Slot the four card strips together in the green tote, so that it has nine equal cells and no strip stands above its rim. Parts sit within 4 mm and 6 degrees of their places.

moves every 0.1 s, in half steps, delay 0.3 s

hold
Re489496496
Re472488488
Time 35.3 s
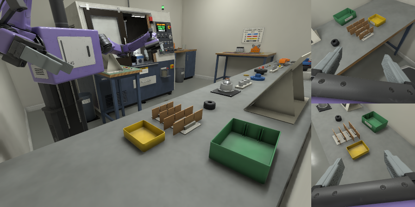C523 R440519351582556511525482405094e390438412 L500525491514550415404529502094e429521587

Re459484483
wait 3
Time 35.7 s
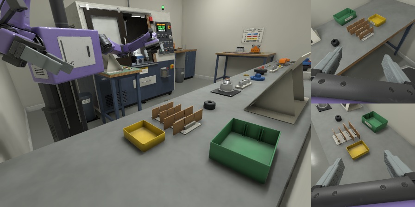C523 R440520351582556511525482405094e388438412 L500525491514550415404529502094e429521587

hold
L500500500
B505500500
B516500500
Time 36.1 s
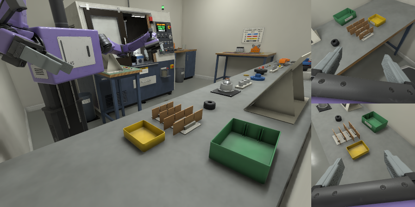C523 R440519351582556511525482405094e385436410 L500525491514550415404529502094e429521587

B529500500
B541500500
B551500499
B559500499
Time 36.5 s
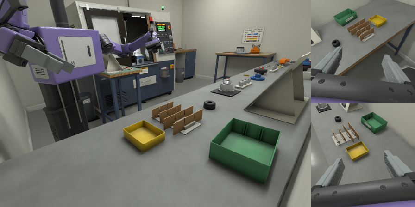C523 R441519351582556511525482405094e387436409 L501524490514550414404529501094e431521586

B563500499
B565500500
B564500500
B560500500
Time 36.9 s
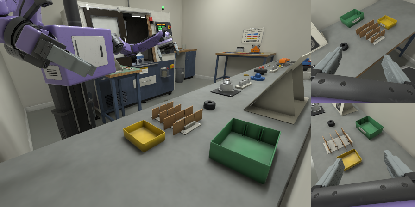C523 R464519340582556511525482405094e405436400 L524525480514550415404529502094e450521578

B554500499
B545500499
B533500499
B520500500
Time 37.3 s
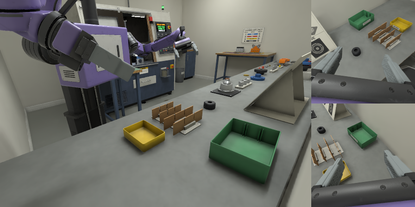C523 R488520329582557511525483405094e430436389 L549525468513550415404529502094e475521567

hold
hold
hold
hold
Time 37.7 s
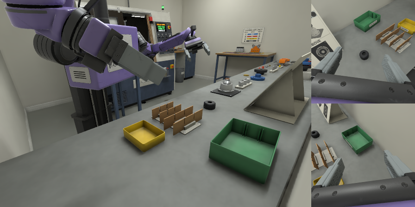C523 R500520324582557511525483405094e443436383 L560525463513550415404528502094e488521560

hold
R512512513501496504460
R520522533500490511460
R531538560500482519460e533514533
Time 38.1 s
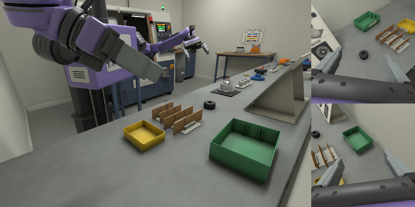C523 R498519324582556511525482405094e443436383 L559525464514550414404529502094e488521560

R544550579498478525469e530514536
R554562592499474527500e516508527
R560566598499474527500e499500508
R560566600499474527500e493496491
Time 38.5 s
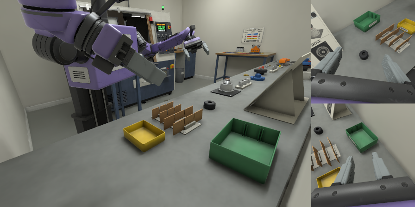C523 R502523330577562516532484407029e446437385 L559525463514550415404529502094e488521560

R559564602498476525500e493494478
R559564602498478523500e500496466
R561564603500482519500e509500457
R563564601500484517500e520506450
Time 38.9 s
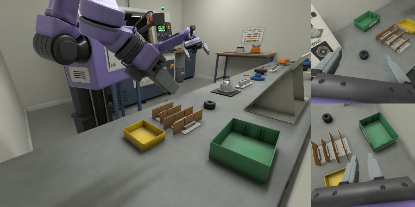C523 R510533344565572524546489412024e447438388 L559525464513550415404529502094e488521560

R563564601499486515500e532514446
R564562600499486515500e546522455
R561564596500486513500e556530463
R555568584500488511500e566538475
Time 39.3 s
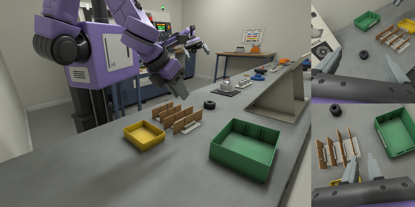C523 R520544362552580530557494418024e449438382 L559525464513550415404529502094e488521560

R544576567499492508500e570544483
R529578544e564546481
R516580525499498502500e557546472
R507574511e547544464
